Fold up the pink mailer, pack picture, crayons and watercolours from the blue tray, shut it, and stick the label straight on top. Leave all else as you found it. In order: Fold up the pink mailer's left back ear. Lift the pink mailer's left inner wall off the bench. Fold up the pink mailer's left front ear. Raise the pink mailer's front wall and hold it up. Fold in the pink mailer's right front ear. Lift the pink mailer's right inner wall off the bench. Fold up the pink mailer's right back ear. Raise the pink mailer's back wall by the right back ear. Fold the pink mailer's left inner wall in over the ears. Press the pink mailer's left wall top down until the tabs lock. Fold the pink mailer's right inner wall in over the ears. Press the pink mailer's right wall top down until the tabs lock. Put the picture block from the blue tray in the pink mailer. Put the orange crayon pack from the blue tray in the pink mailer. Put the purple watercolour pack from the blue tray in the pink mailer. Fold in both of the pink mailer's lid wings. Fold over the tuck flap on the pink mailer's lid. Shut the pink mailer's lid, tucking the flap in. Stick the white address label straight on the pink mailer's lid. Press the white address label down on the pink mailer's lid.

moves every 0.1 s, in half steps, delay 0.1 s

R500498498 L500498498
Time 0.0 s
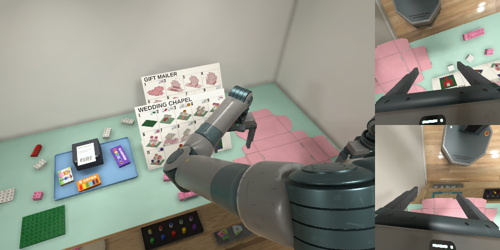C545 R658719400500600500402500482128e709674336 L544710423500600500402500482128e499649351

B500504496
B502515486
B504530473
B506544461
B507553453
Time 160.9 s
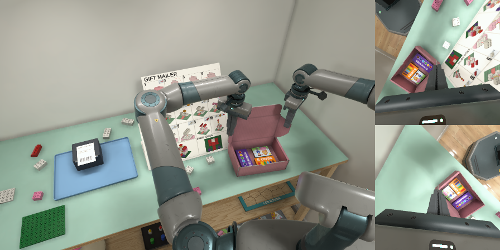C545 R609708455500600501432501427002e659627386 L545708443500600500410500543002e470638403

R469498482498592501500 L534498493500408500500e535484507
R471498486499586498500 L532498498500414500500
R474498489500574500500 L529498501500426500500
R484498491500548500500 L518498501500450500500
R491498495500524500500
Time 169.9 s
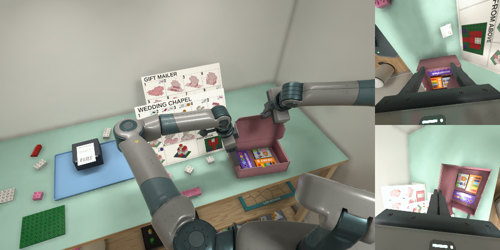C545 R579691452489581557515558420002e658612379 L550732431531595506481500598084e450664397

R505512491558498511500
R506512493561498512500
R504514494563498511500
R502512495561498512500e505604545
R501508497545500510500
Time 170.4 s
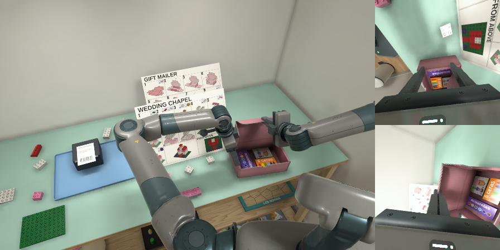C545 R579693450483544588509590456002e665621381 L550732431531595506481500598084e450664397

hold
hold
hold
hold
R501496502503500501540
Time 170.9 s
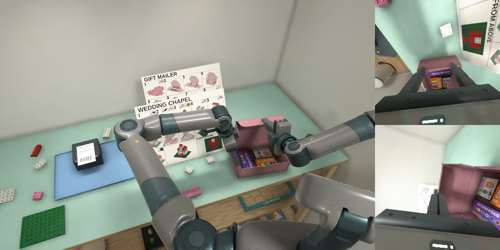C545 R579694450482532593506595469002e665630385 L550732431531595506481500598084e450664397

R500492500500498500540
R504478490483498496540
R507462480467500492500
R505444481455500490500
R502440488449500490500
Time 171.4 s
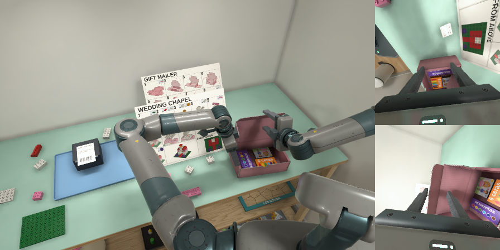C545 R580690448483542589509591459062e666624382 L550732431531595506481500598084e450664397

R500438500446500489500
R496438512444502490500e477424460
R493440520444502490500e474466489
R488456535443500493500e467514524
R487480548442498491500e447538549
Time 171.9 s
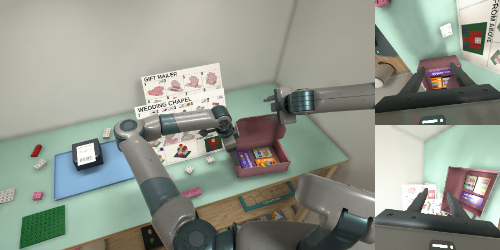C545 R580677450488574566514567427062e663605372 L550732431531595506481500598084e450664397

R487512544447498491500
R491538525456498492500
R497550503465500494500
R502550488473500496500
R505550481474500495500
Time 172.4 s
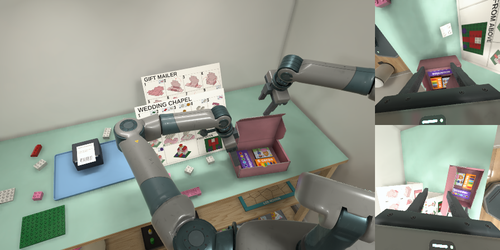C545 R578682457493593536518537409062e652613382 L550732431532595506481500598084e450664397

R506554476474500495500
R505562481474500493500e472538526
R505570485474500493500e466544529
R505566485481500495500e479540523
R506556478e503528512
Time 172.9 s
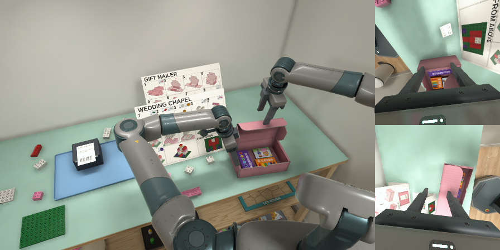C545 R579694453497598517519517403062e647620387 L550732431532595506481500598084e450664397

R510544466500500500500e525510498
R513538452507500501500
R514540445509500501500
R515546440510500503500
R516556442510500503500
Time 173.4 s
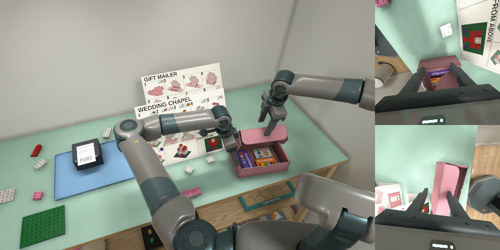C545 R580702444497598517519518403062e652622387 L550732431532595506481500598084e450664397

R514562445510500503500
R513566452509500501500e526510496
R512568461509500501500e519512499
R509566473512500502500
R506564487514500503500
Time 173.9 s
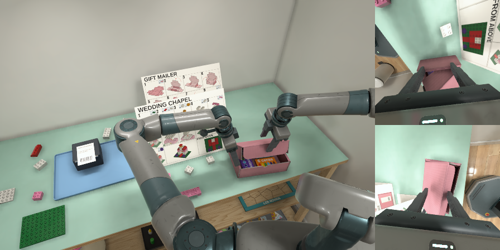C545 R582715433496597523519523405063e659623385 L550732431532595506481500598084e450664397

R504556494516500502500
R505544496519500503500
R504532494517500504500
R503524492517500504500
R501518493505500502500
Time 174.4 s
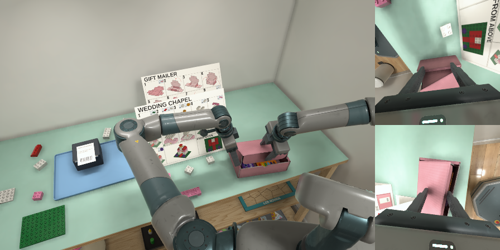C545 R583725431494594533518534408063e661627386 L550732431531595506481500598084e450664397

R503514490490500497500e491504506
R503512492474500495500e482506509
R503510492463500493500
R501510493456500492500
R501508493453500491500
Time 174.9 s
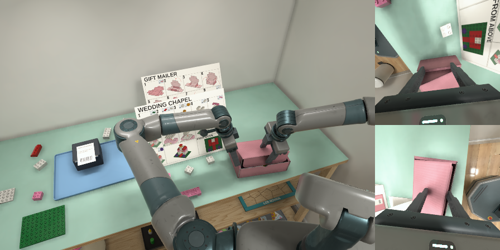C545 R584727430496598522519522404063e660627386 L550732431531595506481500598084e450664397

R501510493458500491500 L499514496499500503500
R500512494465500493500
R500514496474500495500
R500518496484500498500
R501518497491500499500
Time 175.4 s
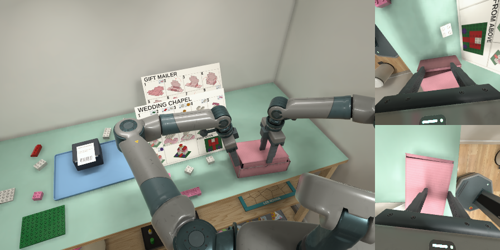C545 R584728429501600497519496402064e653634391 L550732431532595506481500598084e450664397

R501520497
R501522497e488514507
R501524497
R501508497
R499480498
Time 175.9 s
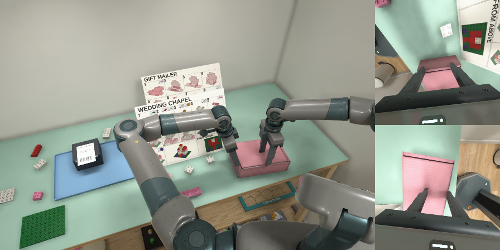C545 R584732429501600495519495402062e652636392 L550732431532595506481500598084e450664397

R499468498
hold
hold
hold
R502498499
hold
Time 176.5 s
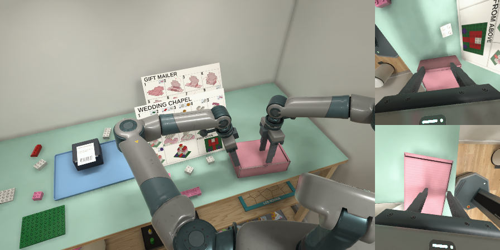C545 R584728429501600494519494402062e652635391 L550732431532595506481500598084e450664397

hold
hold
R503500501
hold
hold
R500500500
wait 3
R504464499500500504500 L473470496500498504496e485474489
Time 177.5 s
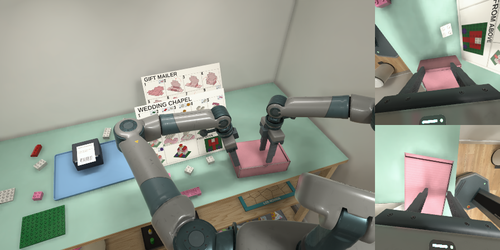C545 R584728429501600494519494402062e652635391 L550732431532595506481500598084e450664397

R511430500499500509500e527470483 L441432493500498506500
R532412504501500513500 L398412493504496509500
R556418505501500513500 L366420487504496509500
R577440510501500513500 L344446487503494512500
R590456515501500513500e585502464 L337460490503494512500
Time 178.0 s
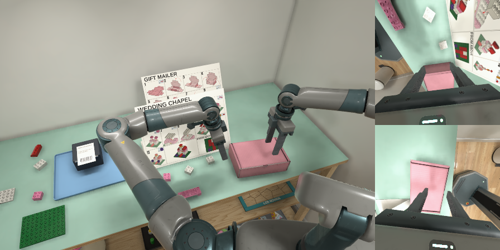C545 R589715430495600494520495402062e660629387 L532720430527596508479497598080e440656389

R597464517501500513500e584506462 L333468492503494512500
R600468518501500513500e581510461 L332472490503494512500
R599466516501500513500e577514461 L330478491503494512500
R599468516501500513500e571514461 L330482491503494512500
R600468518501502513500 L328484491503494512500
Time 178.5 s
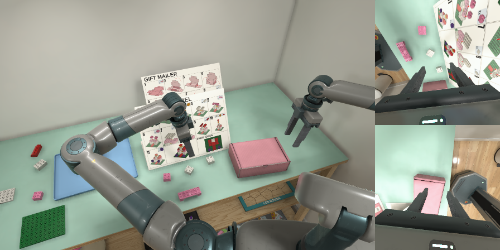C545 R610707434485599495520498402062e678630378 L496714428519597512475493597080e420656368

R600468518501502513500 L328484491503494512500
R599468516501502513500 L328484491503494514500
R595470516501500513500 L330486491503494514500
R567478512 L329486493503492514500
L329486493503492512500
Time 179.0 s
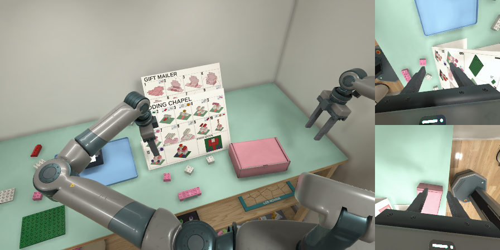C545 R631701438475597495519500402062e692634370 L459711427511598515471489595080e408659348

L327488494503492512500
R501500497 L327490492503494514500
L329494493503494514500
L329498493503494514500
L330502495503494514500
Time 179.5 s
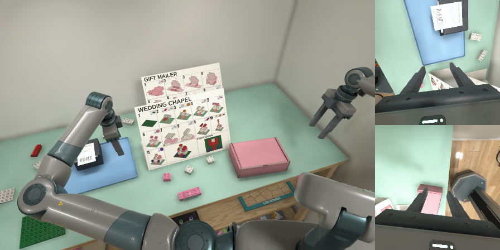C545 R633700439475597495519500402062e694635369 L422709425502599517468485594080e403662334

L330508495503494514500
L341526495504494511500
L360540496504494511500
L408534496
L454518497
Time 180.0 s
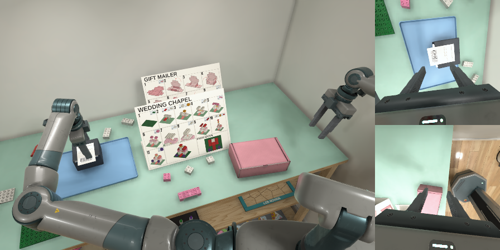C545 R633700439475597495519500402062e694635369 L389714424495598519465481592080e401664329

hold
hold
hold
hold
R501498497 L498518501500498500500
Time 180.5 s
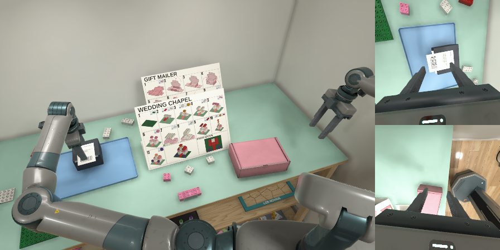C545 R633700439475597495519500402062e694635369 L385716424493598520465479591080e401664328

L498538501
L496556501501498502500
L496560500501498502500
L496560500
L497554503
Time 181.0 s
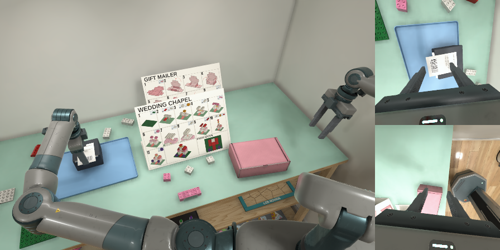C545 R633700439475597495519500402062e694635369 L384726425492598519464479591080e401665328

L497536508
L497514514
L497492514
L498478512
L497468510
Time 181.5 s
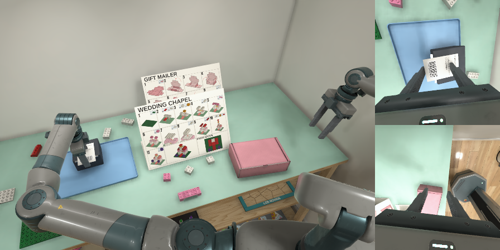C545 R633700439475597495519500402062e694635369 L383731427492598519464479591081e401666330

L496462512
L493462516
L493466516
L497472510
hold
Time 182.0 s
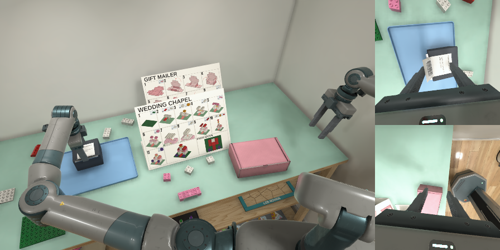C545 R633700439475597495519500402062e694635369 L382724430492598519464479591080e402665333

hold
hold
hold
L502498495500500500460
L504498490498500501460
L508498482496500500460
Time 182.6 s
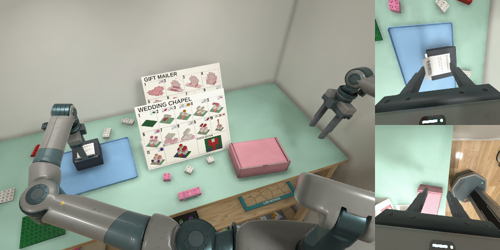C545 R633700439475597495519500402062e694635368 L382723431492598520464479591073e402665334

L510498477493500499460
L510496477491500495467
L509496479490500496500
hold
L503494497
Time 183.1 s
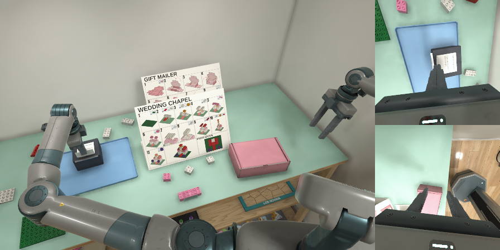C545 R633700438475597495519500402062e694635369 L383723426494599514464484592000e402665333

L498480505
L494464517
L487450533
L484444547500498500500
L482440552500496500500
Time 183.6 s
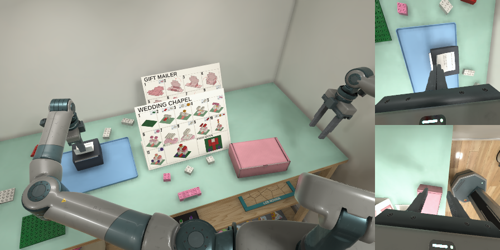C545 R633700438475597495519500402062e694635368 L382719429494599513464486592000e404664338

L482438551502492499500e531472578
L484434541502484499500e531466567
L489426530502476499500
L494410517503464497500
L505400507503458497500
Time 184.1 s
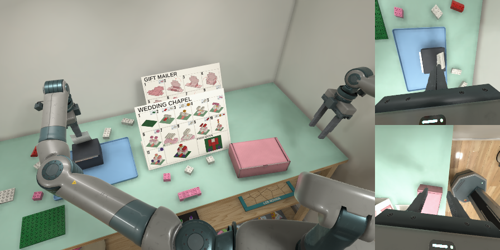C545 R633700439475597495519500402062e694635368 L378706439495599513456486589000e410658352

L544414491
L584438479503488501500
L623464468503502503500
L647480463505508502500
L664488458505512502500
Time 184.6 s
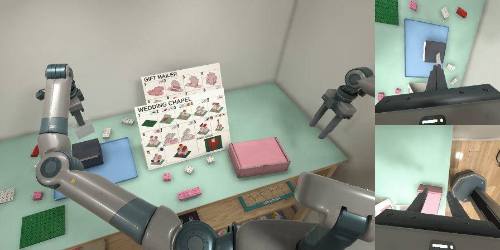C545 R633700439475597495519500402062e694635368 L389690438494599514441485579000e409655351

L672492457505512502500e486506465
L674494456503512501500
L672494457503512501500
L674496460502514499500
L675496469504514500500
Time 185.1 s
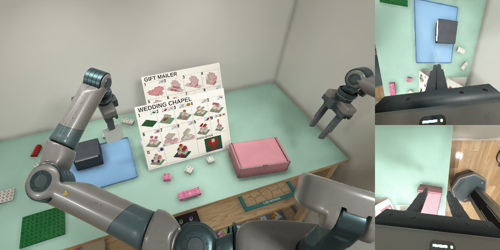C545 R633700439475597495519500402062e694635368 L424688430491598519448479583000e406657343

L677498479504512500500
L678502491503512501500e537476576
L678504504503512501500
L678506513503512501500
L677508517504512500500
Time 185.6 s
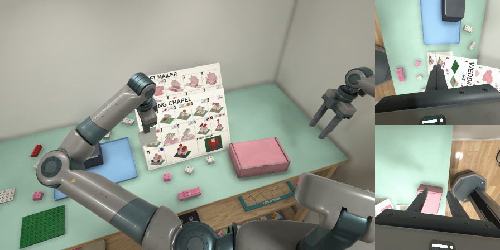C545 R633700439475597495519500402062e694635369 L461688427491597524456475586000e411653355

L678508519504512500500e585474615
L677506522504514500500e598472616
L676506520505514502500e607468612
L674506521505512502500
L672506521505512502500
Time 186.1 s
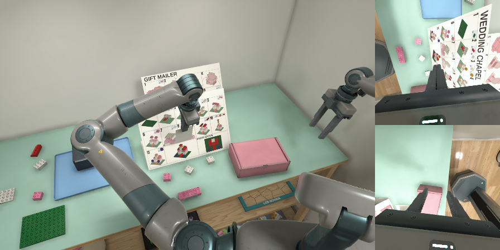C545 R633700439475597495519500402062e694635368 L498690432491596527464471589000e430647379

L671510524505512502500
L672512526505512502500
L672516526505512502500e648490579
L670516527507512501500e652492568
L670518527507512501500e657496558
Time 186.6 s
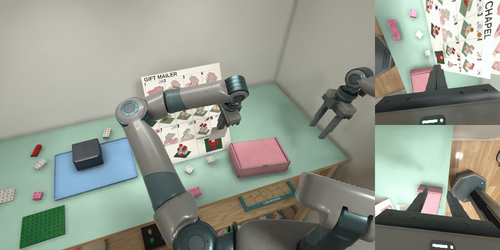C545 R633700439475597495519500402062e694635368 L535692437491595531472468591000e460643400

L668520527507512501500e655502548
L661532526507510501500
L648546525507510501500
L609548519504508500500
L560530510
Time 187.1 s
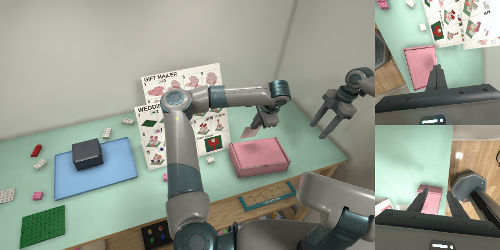C545 R633700439475597495519500402062e694635368 L571699443491593535480464591000e493643410

hold
hold
L496498500
hold
Le502496499
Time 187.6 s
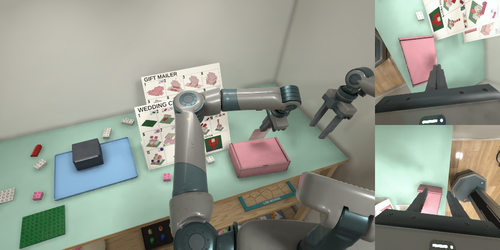C545 R633700439475597495519500402062e694635368 L578703445492593536482463591000e500646411

Le502474495
Le500452489
Le500438485
Le506434483
Le506440483
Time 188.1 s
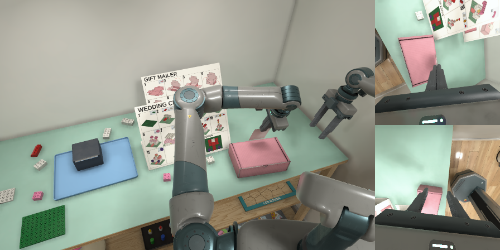C545 R633700439474597495519500402062e694635368 L579703445492593537482463591000e500639409

hold
hold
hold
hold
R464504506500500496460 L493520494
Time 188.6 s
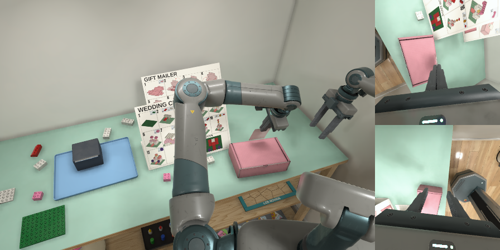C545 R633700439474597495519500402062e694635368 L579703445492593537482463591000e500631407

R428512514501500491460 L490538485504500499500
R399518521502500488460e422490557 L494550468523500504500
R393518524504500488478e414488558 L498546453546500507500
R394516521504500488500e410488555 L510544438561500512500
R395516518504500488500e406494555 L514544434565502513500
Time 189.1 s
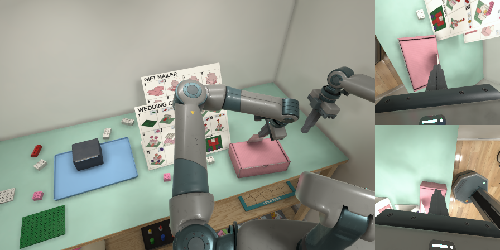C545 R619703442480598496519500402000e684633376 L578710441490588547483452586000e502632408

R396518520504500488500e399496554 L513550441563502511500
R395522523504500488500e395500551 L510556451556500510500
R392522522504500488500e392504548 L507556463542500507500
R393526519504500488500e391508544 L505552470527500504500
R399536512504500488500e395514538 L502546478516500502500
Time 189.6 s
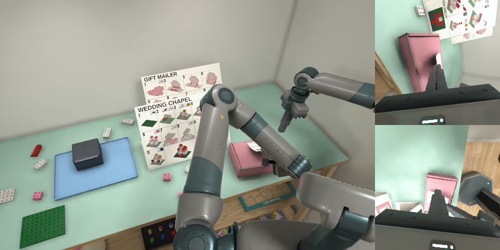C545 R597707447489599498519500402000e663632387 L580721430484559579489419558000e526638407

R410552506504500488500e401520533 L500538485
R423570496504500488500 L499524492
R439582488504500488500
R461578488
R481568490
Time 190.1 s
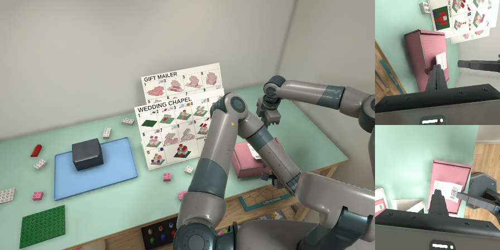C545 R579719448499600499519500402000e643635394 L581729427484553583489415552000e533645407

R497552497
R501540497
R499528498
R499520498e493514505
R499514498
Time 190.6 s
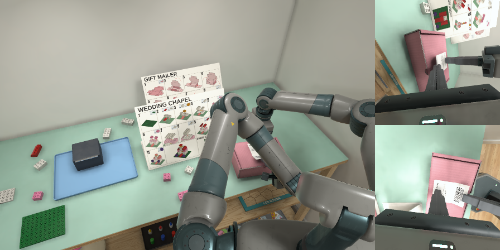C545 R577731447500600500520500402000e641642396 L581729427484553583489415552000e533645407

R499508498
hold
hold
L499494498500500500516
L499492498
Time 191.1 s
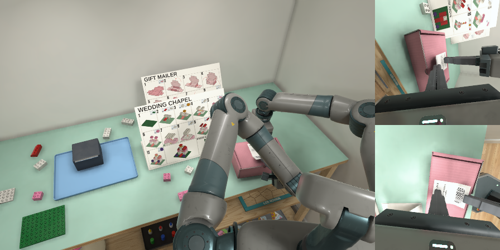C545 R577732447500600500519500402000e640642396 L581729427484553583490415552000e533645407

L501488493
L502490484e506490498
L506490472496500500500e514478492
L507494463490500497500e522464485
L508492451483500496500e512462487
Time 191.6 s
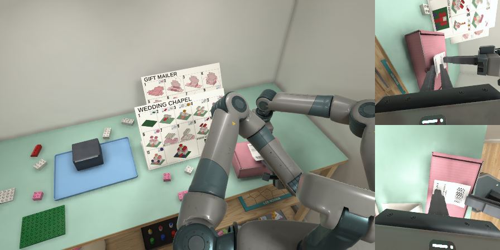C545 R577732447500600500519500402000e640642396 L581728425484553583490415552016e534643407

L508488445476500494500
L507472443463500493500
R499504498 L501458448453500491500
R500494496 L470450458448502484500
R501484493 L432454471447504476500
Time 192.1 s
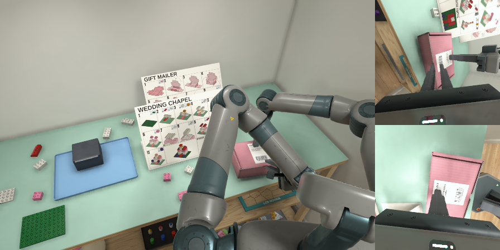C545 R577732447500600500520500402000e640642396 L583724414486570570487428568016e530635406

R504476477 L404458480448506471500
R504474462 L391458486449508469500
R508488451 L390458490449508469500
R508504451e521490494 L393458498449508469500e254548446
R507518465 L395458508449508471500e279560433
